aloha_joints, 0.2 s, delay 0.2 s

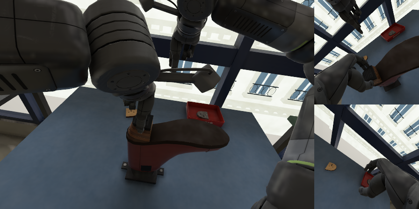R joints -14 121 51 107 87 -95 78, 471 -380 294, 0 0 -100, 74 -67 0, 54, tips 15 12 124, 24 82 126, 6 81 125, -10 40 66, -21 39 59. L joints 135 -4 -89 96 91 -67 66, 368 -202 235, 0 0 -100, -75 66 0, 43, tips 15 -18 124, 24 -76 126, 6 -75 125, -10 -40 66, -21 -39 60. Torso joints 171. Base. Camera 157 -57 484, 59 -52 -61, -59 -80 11
[2.354, -0.066, -1.552, 1.683, 1.580, -1.171, 1.150, 0.44, 0.015, -0.018, 0.124, 0.024, -0.076, 0.126, 0.006, -0.075, 0.125, -0.010, -0.040, 0.066, -0.021, -0.039, 0.060, -0.240, 2.110, 0.888, 1.876, 1.522, -1.650, 1.353, 0.56, 0.015, 0.012, 0.124, 0.024, 0.082, 0.126, 0.006, 0.081, 0.125, -0.010, 0.040, 0.066, -0.021, 0.039, 0.059, 0.171, 0.000, 0.000, 0.000]

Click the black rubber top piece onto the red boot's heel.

[2.353, -0.066, -1.553, 1.685, 1.578, -1.170, 1.152, 0.27, 0.015, -0.025, 0.123, 0.023, -0.070, 0.125, 0.006, -0.072, 0.125, -0.010, -0.040, 0.065, -0.021, -0.039, 0.059, -0.240, 2.110, 0.888, 1.876, 1.522, -1.651, 1.353, 0.57, 0.015, 0.012, 0.124, 0.024, 0.082, 0.126, 0.006, 0.081, 0.125, -0.010, 0.040, 0.066, -0.021, 0.039, 0.059, 0.171, 0.000, 0.000, 0.000]
